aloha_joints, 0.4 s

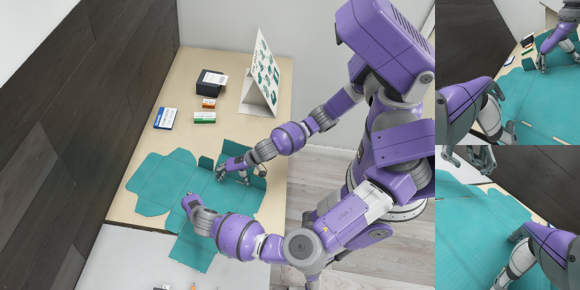R joints 27 14 -46 95 -7 -69 50, 439 -33 16, 3 0 -100, 100 0 3, 96, tips 17 -11 124, 21 101 126, 6 107 126, -13 106 122. L joints 65 42 -74 67 109 -35 -56, 549 171 82, 11 -15 -98, -57 80 -18, 30, tips 16 -16 107, 16 -78 107, 6 -44 74, -10 -40 66. Torso joints 525. Base. Camera 390 756 1147, 9 -65 -76, -99 -16 1
[1.128, 0.728, -1.288, 1.163, 1.900, -0.610, -0.982, 0.31, 0.016, -0.016, 0.107, 0.016, -0.078, 0.107, 0.006, -0.044, 0.074, -0.010, -0.040, 0.066, 0.469, 0.252, -0.804, 1.653, -0.125, -1.204, 0.876, 1.00, 0.017, -0.011, 0.124, 0.021, 0.101, 0.126, 0.006, 0.107, 0.126, -0.013, 0.106, 0.122, 0.525, 0.000, 0.000, 0.000]

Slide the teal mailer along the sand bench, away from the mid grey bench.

[1.131, 0.729, -1.288, 1.164, 1.898, -0.611, -0.979, 0.31, 0.016, -0.016, 0.108, 0.015, -0.078, 0.108, 0.006, -0.043, 0.074, -0.010, -0.040, 0.066, 0.407, 0.434, -0.782, 1.774, 0.029, -1.116, 0.757, 1.00, 0.013, -0.013, 0.123, 0.021, 0.106, 0.124, 0.005, 0.110, 0.125, -0.013, 0.107, 0.122, 0.524, 0.000, 0.000, 0.000]
